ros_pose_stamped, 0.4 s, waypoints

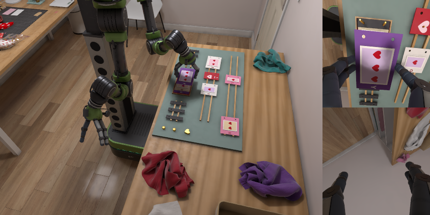R 119 -687 160, 16 -74 -65, 90 -16 41, 126, tips 0 -75 146, 12 74 147, -12 74 147. L 416 -112 95, 1 -1 -100, 100 1 1, 86, tips 0 50 146, 12 -52 146, -12 -52 146. Base. Camera 574 -1153 985, -20 64 -74, 97 25 -4
right_pose: {position: {x: 0.1189, y: -0.6872, z: 0.1601}, orientation: {x: 0.746, y: 0.519, z: -0.160, w: 0.384}}
right_gripper: {position: 0.1261}
right_thumb: {thumb_x: 0.0000, thumb_y: -0.0748, thumb_z: 0.1456}
right_index: {index_x: 0.0115, index_y: 0.0736, index_z: 0.1467}
right_middle: {middle_x: -0.0115, middle_y: 0.0736, middle_z: 0.1467}
left_pose: {position: {x: 0.4156, y: -0.1121, z: 0.0954}, orientation: {x: 0.703, y: 0.711, z: -0.002, w: 0.006}}
left_gripper: {position: 0.0856}
left_thumb: {thumb_x: 0.0000, thumb_y: 0.0503, thumb_z: 0.1458}
left_index: {index_x: 0.0115, index_y: -0.0525, index_z: 0.1463}
left_middle: {middle_x: -0.0115, middle_y: -0.0524, middle_z: 0.1464}
base: {forward: 0.0000, left: 0.0000, turn_left: 0.000}

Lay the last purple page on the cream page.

right_pose: {position: {x: 0.1191, y: -0.6874, z: 0.1599}, orientation: {x: 0.746, y: 0.519, z: -0.160, w: 0.384}}
left_pose: {position: {x: 0.4019, y: -0.0962, z: 0.0775}, orientation: {x: 0.703, y: 0.711, z: -0.002, w: 0.003}}
left_gripper: {position: 0.0708}
left_thumb: {thumb_x: 0.0000, thumb_y: 0.0425, thumb_z: 0.1460}
left_index: {index_x: 0.0115, index_y: -0.0450, index_z: 0.1466}
left_middle: {middle_x: -0.0115, middle_y: -0.0444, middle_z: 0.1468}
